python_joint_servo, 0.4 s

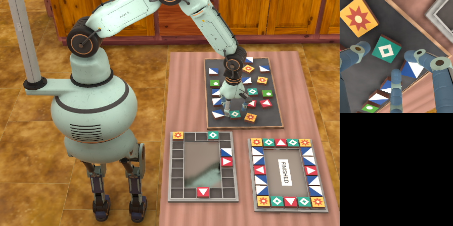R joints 94 52 94 13 36 156, -72 -537 809, 0 2 -100, -17 98 2, 50, tips 0 -53 147, 20 11 147, -20 11 147. Torso joints 277. Base. Camera -1450 -435 2104, 72 7 -69, 6 -100 -4
arm.servo_j([1.639, 0.915, 1.636, 0.225, 0.633, 2.715])
arm.gripper.move(0.050)
arm.move_thumb(0.000, -0.053, 0.147)
arm.move_index(0.020, 0.011, 0.147)
arm.move_middle(-0.020, 0.011, 0.147)
torso.move(0.277)
base.move(0.000, 0.000, 0.000)

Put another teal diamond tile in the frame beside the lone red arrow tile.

arm.servo_j([1.635, 0.953, 1.628, 0.236, 0.602, 2.705])
arm.move_index(0.020, 0.012, 0.147)
